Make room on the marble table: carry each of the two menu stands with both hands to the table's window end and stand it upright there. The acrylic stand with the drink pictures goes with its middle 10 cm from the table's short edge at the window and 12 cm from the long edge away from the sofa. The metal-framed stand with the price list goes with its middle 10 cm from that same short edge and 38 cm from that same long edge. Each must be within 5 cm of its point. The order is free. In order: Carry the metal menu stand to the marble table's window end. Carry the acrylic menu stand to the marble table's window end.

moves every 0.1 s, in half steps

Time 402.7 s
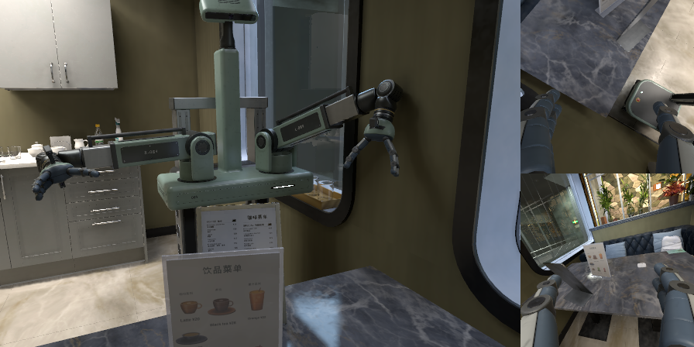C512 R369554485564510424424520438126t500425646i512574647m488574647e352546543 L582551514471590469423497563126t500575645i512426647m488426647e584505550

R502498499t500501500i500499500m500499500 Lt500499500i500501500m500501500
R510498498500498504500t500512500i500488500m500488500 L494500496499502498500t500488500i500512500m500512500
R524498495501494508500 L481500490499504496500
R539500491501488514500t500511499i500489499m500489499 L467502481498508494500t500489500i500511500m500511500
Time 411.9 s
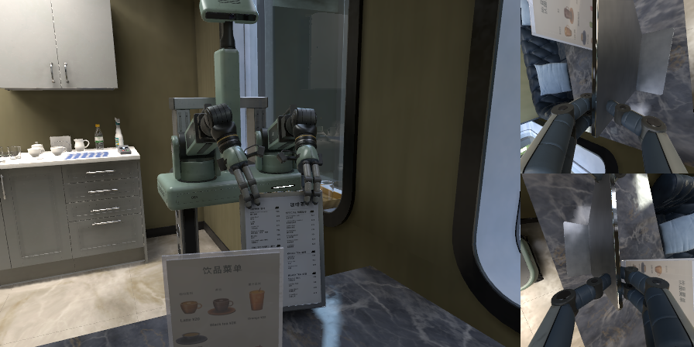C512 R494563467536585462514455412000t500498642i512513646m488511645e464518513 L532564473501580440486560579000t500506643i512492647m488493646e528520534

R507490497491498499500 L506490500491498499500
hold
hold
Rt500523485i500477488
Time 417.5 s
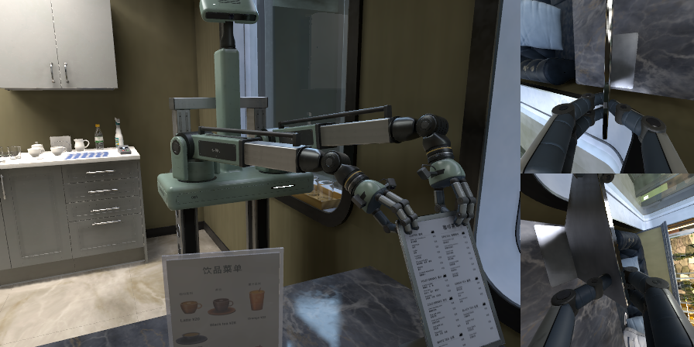C512 R582573441553552433506419442000t500498642i512512645m488513646e531542500 L617572454510587452467549581000t500508645i512494646m488494646e597522504

R510494477517500506500 L512500480494500496500
R510496477517500506500 L511500479494500496500
R510496477517500506500 L511500479492500497500
R510496477517500506500 L510502481
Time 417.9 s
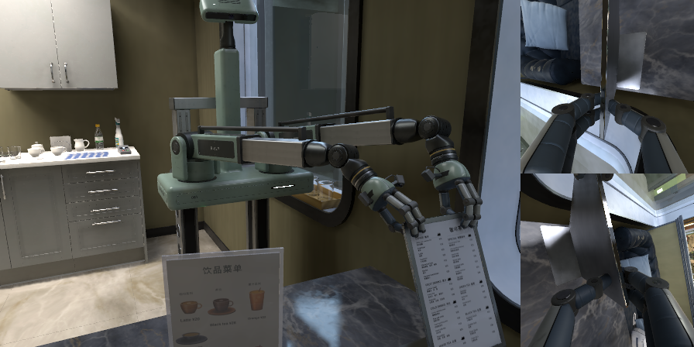C512 R583572436551561439509426434000t500498642i512512645m488513646e534537492 L619572450511585448468552579000t500507644i512493646m488494646e598523502

R511496479516500507500 L511502483495500498500
R510496481514500508500 L509502484495500498500
R508498486510500505500 L508502486495500498500
R505498490508500503500 L505502491
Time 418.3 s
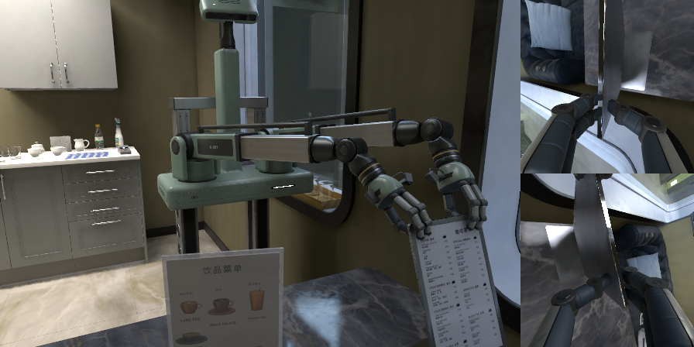C512 R585572433548568444512432428000t500498642i512512645m488513646e538533486 L620572447512583446468555577000t500507644i512493646m488493646e598524501

hold
hold
hold
R501494502502500499500 L501496504
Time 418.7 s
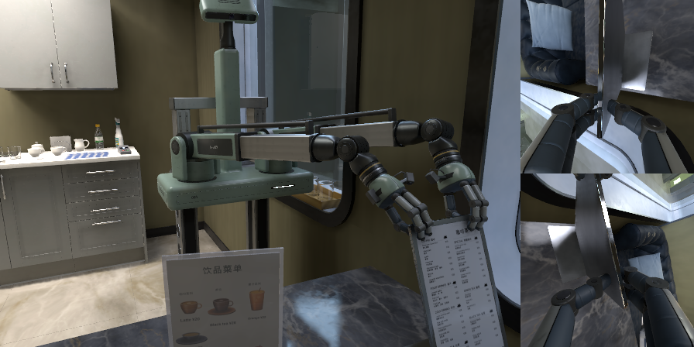C512 R585572433548569445513433427000t500498642i512511645m488513646e538532484 L620572446512583446468555577000t500507644i512493646m488493646e599524500

R500490504 L500492506
R496490512505502502500 L497490514504500500500
R491490521508502503500 L491490521508500503500
R487488527510500505500 L487490527510500505500
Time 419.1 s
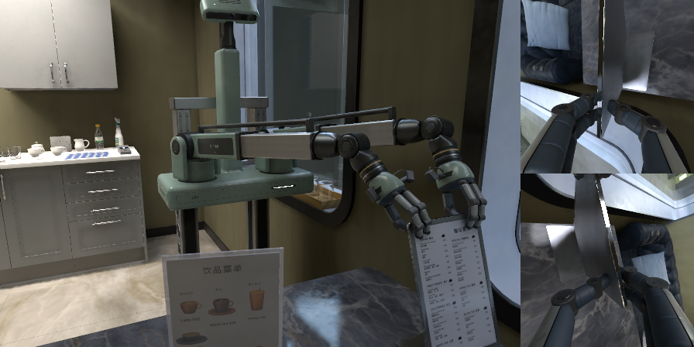C512 R584572435546572448513437424000t500497643i512511645m488512646e539530485 L620572449511585449467552579000t500507644i512493646m488493646e598523501

R486490529512500504500t500518491m500474484 L488492529510500505500
R487492527512500504500 L488494529512500504500
R487494527510500505500 L489496528512500504500
R488498520508500503500 L489498521510500503500
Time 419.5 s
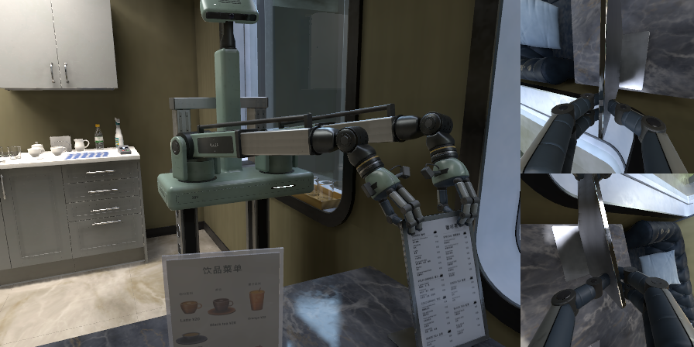C512 R582571440544577454516443420000t500497643i512511645m488512646e538527486 L618572454509589455466545582000t500507644i512493646m488493646e598521502

R492502514 L492502514505500502500
hold
R497500503
hold
